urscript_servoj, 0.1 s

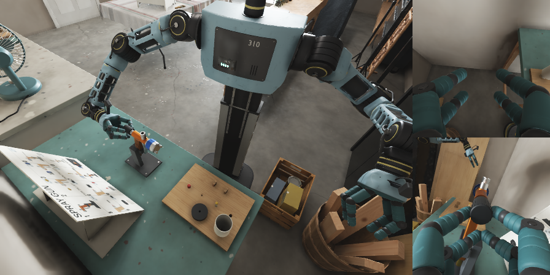R joints 22 69 -60 63 -3 90 119, 391 -336 981, 19 98 1, 92 -18 34, 21, tips 18 -18 131, 19 19 131, -19 6 126, -19 -6 127. L joints -36 51 46 127 -115 65 -88, 443 439 1092, 70 -6 -71, -9 -100 0, 39, tips 19 28 131, 19 -27 131, -19 -27 131, -19 27 131. Torso joints 802. Base. Camera 741 143 1559, -61 -24 -75, -41 91 4
servoj([0.3829, 1.1968, -1.0525, 1.0985, -0.0528, 1.5747, 2.0711]) # right
rq_move(206) # right
set_thumb([0.018, -0.018, 0.131]) # right
set_index([0.019, 0.019, 0.131]) # right
set_middle([-0.019, 0.006, 0.126]) # right
set_ring([-0.019, -0.006, 0.127]) # right
servoj([-0.6244, 0.8941, 0.8047, 2.2252, -2.0110, 1.1424, -1.5323]) # left
rq_move(166) # left
set_thumb([0.019, 0.028, 0.131]) # left
set_index([0.019, -0.027, 0.131]) # left
set_middle([-0.019, -0.027, 0.131]) # left
set_ring([-0.019, 0.027, 0.131]) # left
set_torso([0.802])
set_base([0.000, 0.000, 0.0000])

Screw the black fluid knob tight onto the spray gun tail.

servoj([0.3830, 1.2112, -1.0627, 1.1177, -0.0450, 1.5645, 2.1367]) # right
rq_move(240) # right
set_thumb([0.018, -0.005, 0.125]) # right
set_index([0.018, -0.005, 0.120]) # right
set_middle([-0.019, -0.003, 0.122]) # right
set_ring([-0.019, 0.004, 0.122]) # right
servoj([-0.6260, 0.8909, 0.8063, 2.2257, -2.0105, 1.1417, -1.5352]) # left
rq_move(167) # left
set_index([0.019, -0.028, 0.131]) # left
set_base([0.000, 0.000, 0.0003])
